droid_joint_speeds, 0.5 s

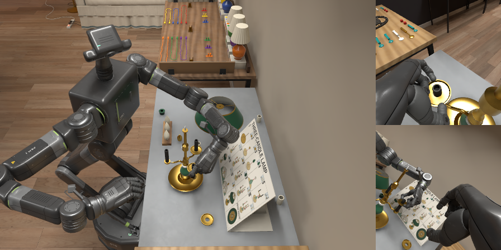R joints 96 113 -90 113 164 -58 -80, 324 -374 340, 36 54 -76, 42 64 65, 28, tips 15 17 124, 15 76 126, 7 44 74, -10 41 66, -21 39 59. L joints 71 3 -63 60 102 -88 -30, 429 -95 177, -51 3 -86, 5 100 0, 31, tips 15 -16 108, 16 -78 109, 6 -44 64, -10 -42 56, -22 -41 51. Torso joints 259. Base. Camera 681 -864 1197, -24 69 -69, 94 33 0

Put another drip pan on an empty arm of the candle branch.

[0.00, 0.00, 0.00, 0.00, 0.00, 0.00, 0.00, 0.72, 0.000, 0.000, 0.000, 0.000, 0.000, 0.000, 0.000, 0.000, 0.000, 0.000, 0.000, 0.000, 0.000, 0.000, 0.000, -0.09, -0.03, -0.03, -0.09, -0.06, 0.05, -0.12, 0.84, 0.000, 0.000, 0.000, 0.000, 0.000, 0.000, 0.000, 0.000, 0.000, 0.000, 0.000, 0.000, 0.000, 0.000, 0.000, 0.000, 0.000, 0.000, 0.000]
